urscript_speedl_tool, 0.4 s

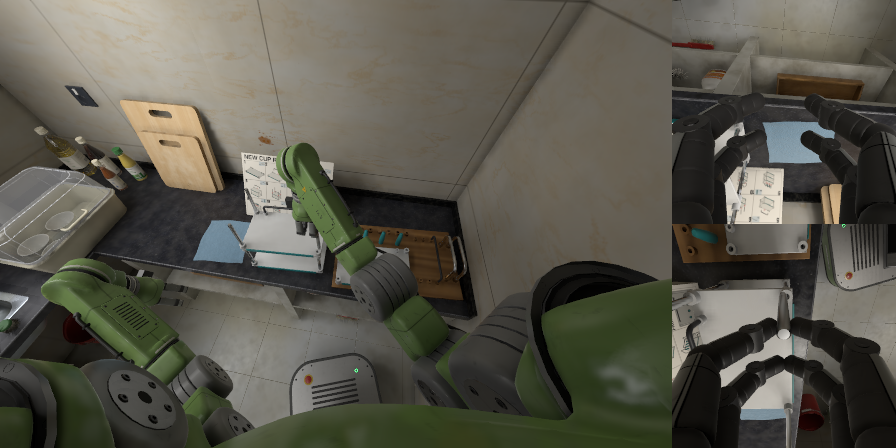R -78 573 391, 1 100 0, -11 0 -99, 8, tips 18 -12 146, 18 12 146, -18 6 144, -18 -6 144. L -486 665 215, 2 97 22, -99 -1 10, 32, tips 18 24 147, 18 -24 147, -18 -23 147, -18 24 146. Base. Camera 895, 0 81 58, 100 0 0

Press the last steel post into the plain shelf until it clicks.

speedl(in_tool([-0.005, 0.004, -0.001, 0.00, 0.00, 0.00]), a=5) # right
rq_move(255) # right
set_thumb([0.000, 0.000, 0.000]) # right
set_index([0.000, 0.000, 0.000]) # right
set_middle([0.000, 0.000, 0.000]) # right
set_ring([0.000, 0.000, 0.000]) # right
speedl(in_tool([0.000, -0.001, 0.000, 0.00, 0.00, 0.00]), a=5) # left
rq_move(190) # left
set_thumb([0.000, 0.000, 0.000]) # left
set_index([0.000, 0.000, 0.000]) # left
set_middle([0.000, 0.000, 0.000]) # left
set_ring([0.000, 0.000, 0.000]) # left
set_base([0.000, 0.000, 0.000])
